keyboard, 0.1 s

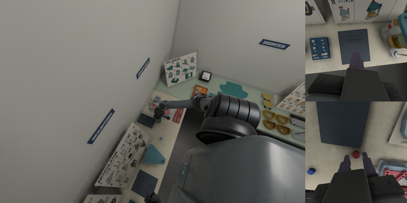R 55 983 320, 0 100 0, 9 0 100, 36. L -34 873 -212, -32 91 27, 65 0 76, 0. Base. Camera 1019, 0 88 48, 100 0 0

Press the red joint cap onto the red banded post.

R> f5
